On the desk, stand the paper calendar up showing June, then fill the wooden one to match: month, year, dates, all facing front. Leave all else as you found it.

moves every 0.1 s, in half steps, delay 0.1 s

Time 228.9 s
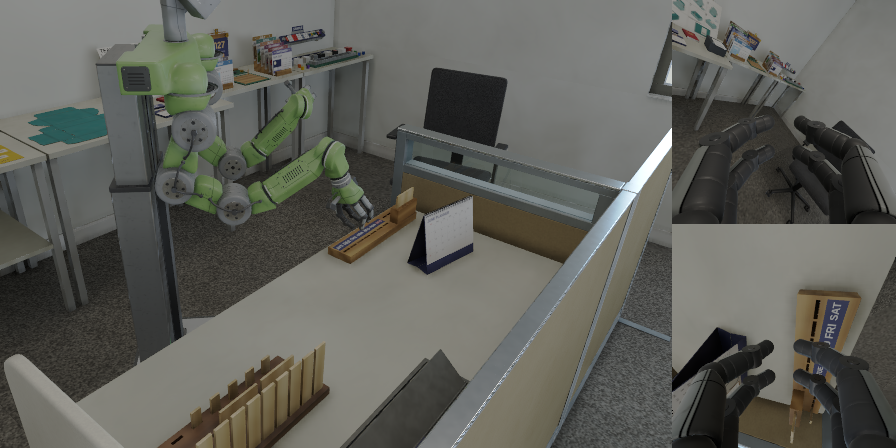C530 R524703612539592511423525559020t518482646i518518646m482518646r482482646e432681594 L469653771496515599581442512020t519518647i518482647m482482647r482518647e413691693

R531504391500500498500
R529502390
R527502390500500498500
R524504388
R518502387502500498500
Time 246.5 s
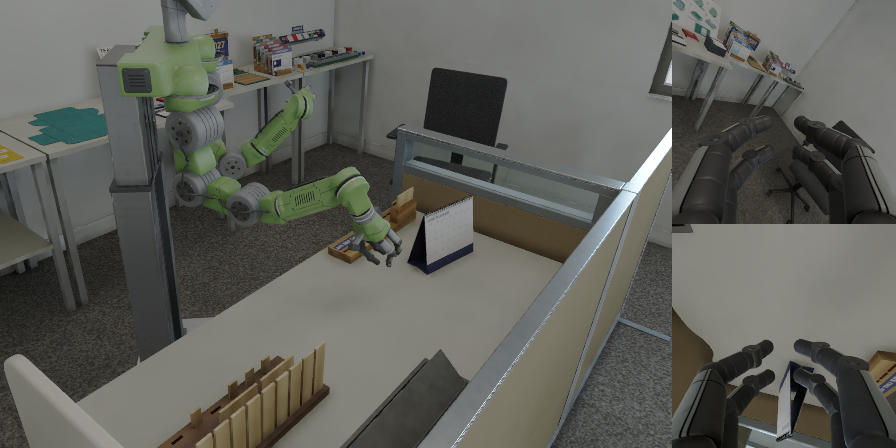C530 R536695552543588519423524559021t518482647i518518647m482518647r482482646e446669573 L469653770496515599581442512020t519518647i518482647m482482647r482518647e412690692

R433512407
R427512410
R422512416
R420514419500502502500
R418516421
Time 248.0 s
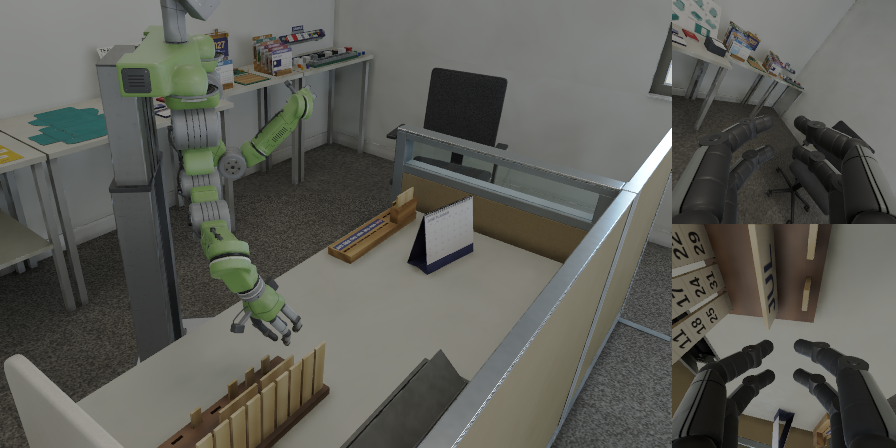C530 R474708488541589521423522559021t518482647i518518647m482518647r482482646e425669548 L469653770496515599581442512020t519518647i518482647m482482647r482518647e413690692

R429522443500500502500
R446524456
R466518474
R481510488
hold
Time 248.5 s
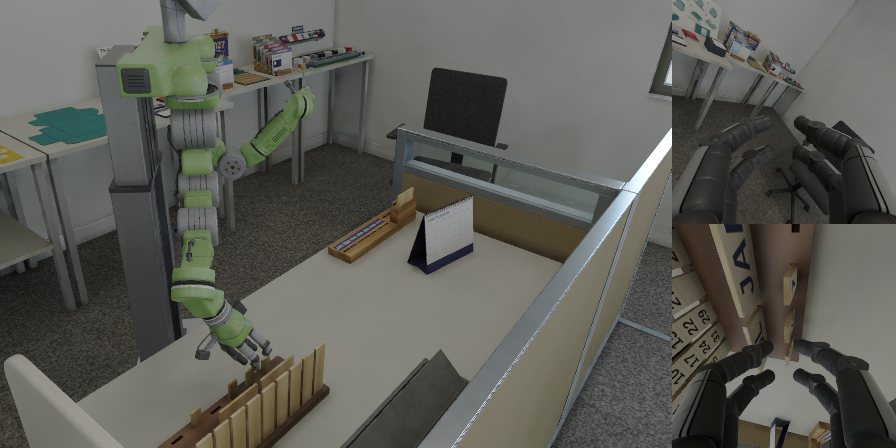C530 R460714476540589522422521559021t518482647i518518647m482518647r482482646e420668538 L469653770496515599581442512020t519518647i518482647m482482647r482518647e413690692

hold
hold
hold
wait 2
R500498504
R499498506
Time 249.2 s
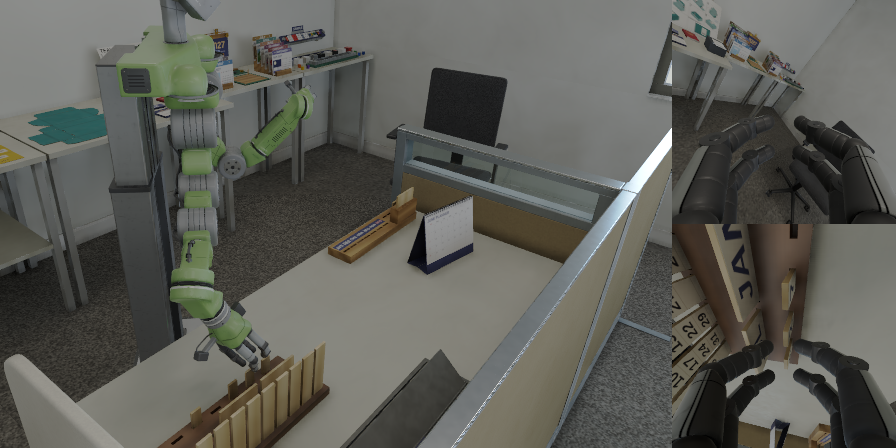C530 R460714476540589521422521559021t518482647i518518647m482518647r482482646e420668538 L469653770496515599581442512020t519518647i518482647m482482647r482518647e413690692

hold
hold
hold
R498506500t500505500i500495500m500494500r500504500
R498516500
R498520502t500505500i500495500m500494500r500504500
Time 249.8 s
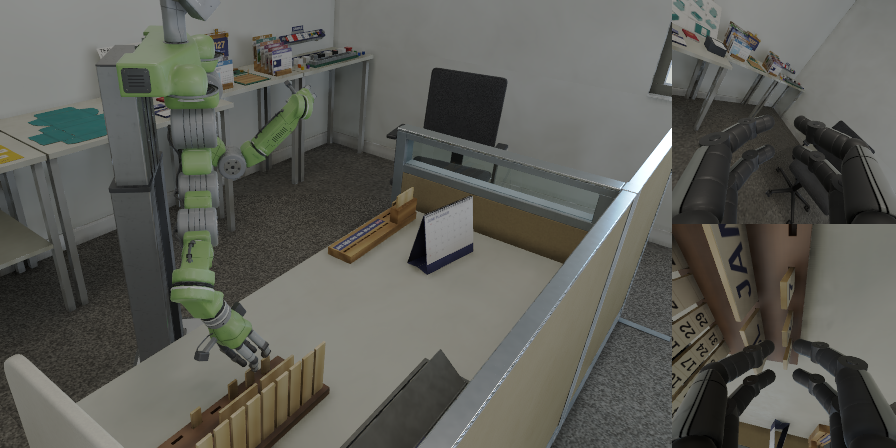C530 R460715476540589521422521559016t518484647i518516647m482516647r482483646e420669538 L469653770496515599581442512020t519518647i518482647m482482647r482518647e413690692

R498518502t500505500i500494500m500494500r500505500
R498512502t500505500i500495500m500494500
Rt500505500i500494500m500494500r500505500
Rt500505500i500494500m500495500r500505500
Rt500500499i500499499r500505500
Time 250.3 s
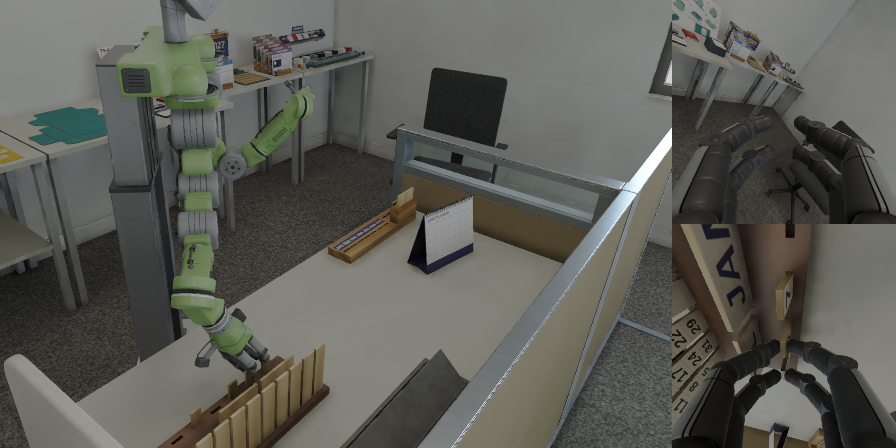C530 R460719476540589521422521559004t518491647i518510647m482507647r482490646e420671538 L469653770496515599581442512020t519518647i518482647m482482647r482518647e413690692

Rt500500499r500505500
Rt500505498i500494498m500496498r500503499
Rt500510496i500487495m500489494r500509495
Rt500514495i500481492m500482491r500515492
Rt500515494i500478490m500481490r500517491
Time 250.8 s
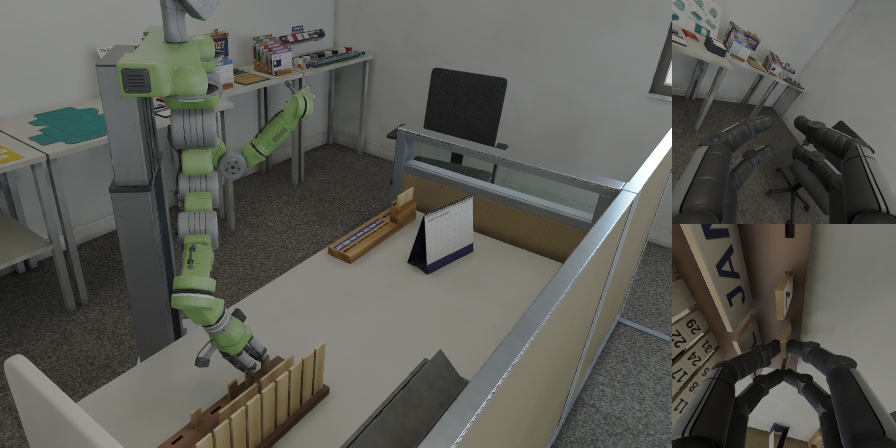C530 R460719476540589521422521559002t518492647i518509647m482505646r482493646e420671538 L469653770496515599581442512020t519518647i518482647m482482647r482518647e413690692

R498492502
R498484502
R498474500
R500466502
R505446507
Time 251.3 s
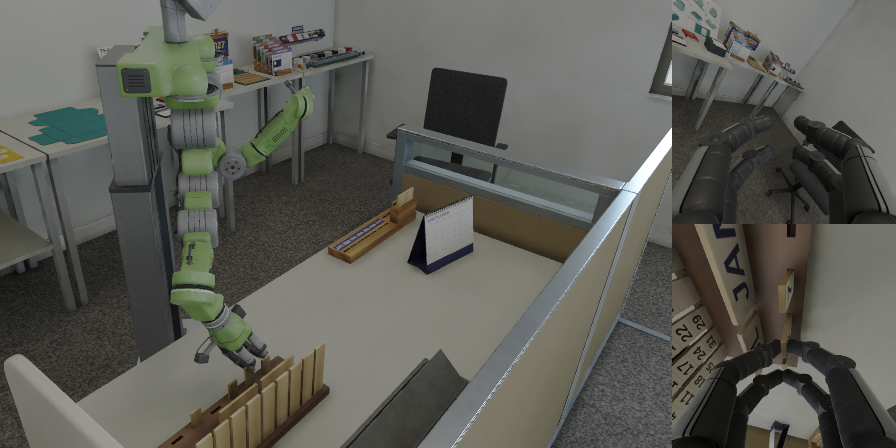C530 R460715476540589521422521560001t518493647i518509647m482504646r482493646e420669538 L469653770496515599581442512020t519518647i518482647m482482647r482518647e413690692

R514430516
R535434536
R556454558e520494536 Le500498500
R571478572
R579492576
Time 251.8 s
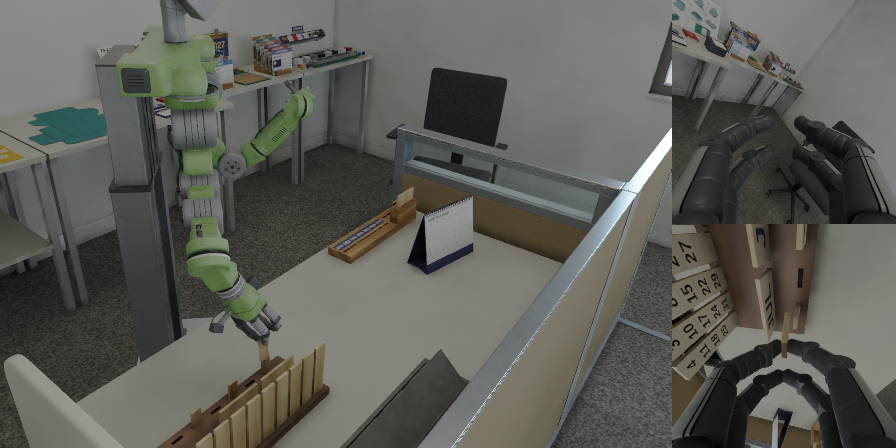C530 R469702485540590520422521560000t518493647i518509648m482504646r482493646e422664543 L469653770496515599581442512020t519518647i518482647m482482647r482518647e413690692

R582498579
R582500579
R580500579
R580500579
R580498579
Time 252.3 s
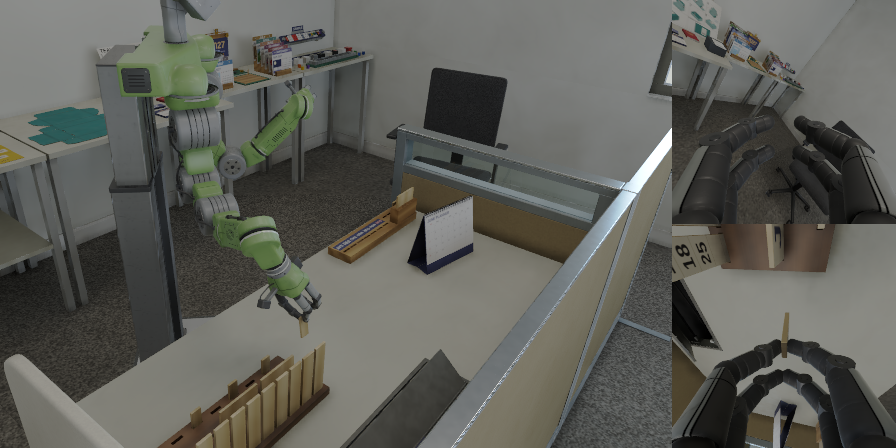C530 R490702505539590520422521560000t518493647i518509648m482504646r482493646e428668555 L469653770496515599581442512020t519518647i518482647m482482647r482518647e412690692

R580498579
R580498581
R578500582
R574498584
R572500586
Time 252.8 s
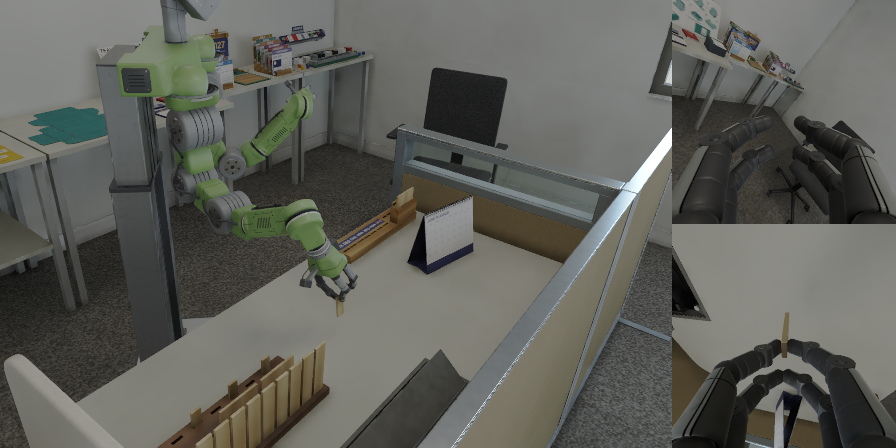C530 R512702526539590521422521559000t518493647i518509648m482504646r482493646e435671564 L469653770496515599581442512020t519518647i518482647m482482647r482518647e412690692

R567500589
R565500593
R559498596
R554498600
R548500601
